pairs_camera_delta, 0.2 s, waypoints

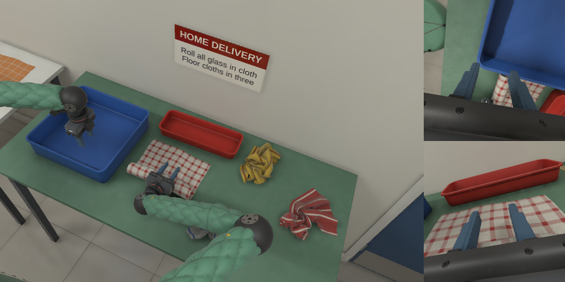R -171 113 1477, 41 -61 67, 90 37 -21, 44. L -474 -9 1305, -8 62 78, 34 -72 61, 46. Camera 2140, 8 -62 -78

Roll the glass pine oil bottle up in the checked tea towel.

R: position x=+0 y=-2 z=-3 rotation rx=+0.1 ry=+0.0 rz=+0.1 grip=+1 | L: position x=+0 y=+0 z=+0
